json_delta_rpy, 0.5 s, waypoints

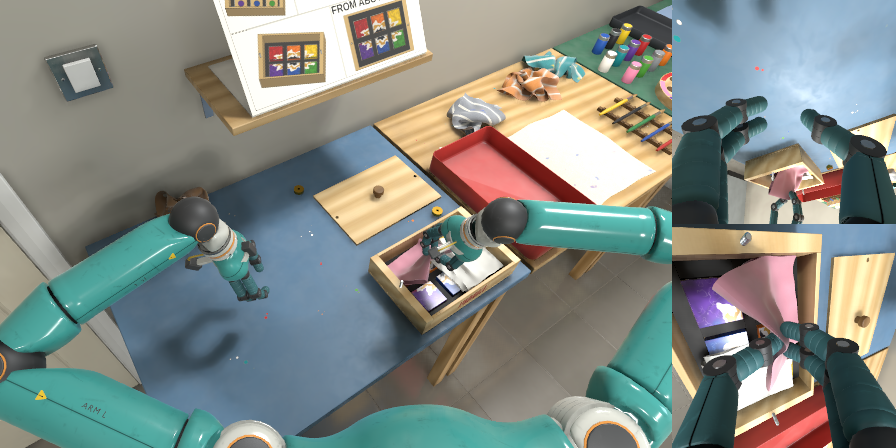R 501 -125 107, 39 22 -89, 78 43 45, 0, tips 0 -8 145, 12 4 146, -12 5 146. L 454 234 111, 13 -31 -94, 99 2 13, 32, tips 0 25 145, 12 -24 147, -12 -24 147. Base. Camera -19 148 862, 62 -8 -78, -8 -100 3

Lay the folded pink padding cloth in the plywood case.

{"right": {"position": {"x": -8.5, "y": -5.8, "z": -7.2}, "rotation": {"roll": 1.3, "pitch": 0.1, "yaw": 0.5}, "thumb": {"thumb_x": 0.0, "thumb_y": 23.8, "thumb_z": -13.9}, "index": {"index_x": 0.0, "index_y": -18.2, "index_z": -9.8}, "middle": {"middle_x": 0.0, "middle_y": -18.1, "middle_z": -10.0}}, "left": {"position": {"x": -0.1, "y": -0.1, "z": 0.0}, "thumb": {"thumb_x": 0.0, "thumb_y": 0.0, "thumb_z": 0.1}, "index": {"index_x": 0.0, "index_y": -0.5, "index_z": 0.5}, "middle": {"middle_x": 0.0, "middle_y": 0.1, "middle_z": 0.1}}}
